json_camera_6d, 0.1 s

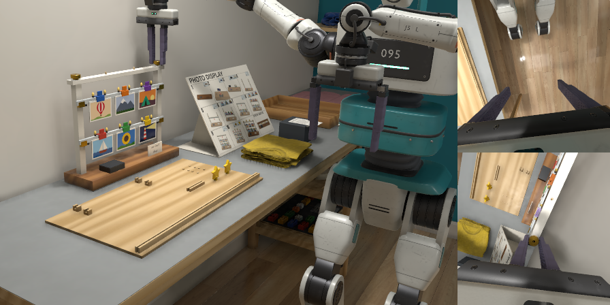R -236 -305 1671, -5 94 33, -95 -15 29, 27. L 249 -28 1101, -3 95 31, 85 19 -49, 128. Base. Camera 574, 3 -95 -31
{"right": {"position": [-0.236, -0.305, 1.671], "rotation": [-0.319, 0.298, -0.900, -0.947, -0.146, 0.288], "gripper": 0.027}, "left": {"position": [0.249, -0.028, 1.101], "rotation": [0.527, -0.251, 0.812, 0.849, 0.192, -0.492], "gripper": 0.128}, "base": [0.000, 0.000, 0.000]}

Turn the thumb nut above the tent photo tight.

{"right": {"position": [-0.237, -0.304, 1.673], "rotation": [-0.677, 0.213, -0.705, -0.735, -0.255, 0.629], "gripper": 0.000}, "left": {"position": [0.249, -0.028, 1.101], "rotation": [0.527, -0.251, 0.812, 0.849, 0.192, -0.492], "gripper": 0.128}, "base": [0.000, 0.000, 0.000]}
